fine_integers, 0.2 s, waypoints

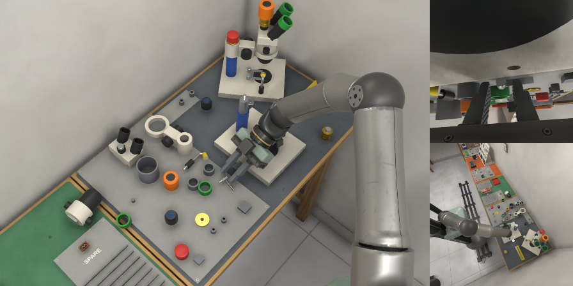R 512 -147 20, 15 77 -61, -98 20 0, 27. Base. Camera 113 361 1118, 37 -42 -83, -74 -67 1
51158,-14745,1987,-14833,18098,7275,2653,0,0,0

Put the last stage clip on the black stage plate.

51265,-14340,1561,-14835,18107,7256,2653,-1,-10,0
